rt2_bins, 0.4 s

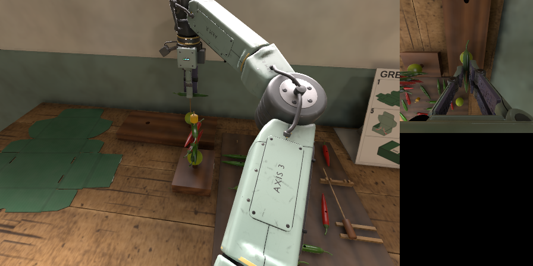R 808 129 1045, 1 1 -100, 100 1 1, 12. Base. Camera 239 12 1358, 75 11 -65, 15 -99 0

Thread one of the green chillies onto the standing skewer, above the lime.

0 129 128 98 128 128 128 235 128 128 128
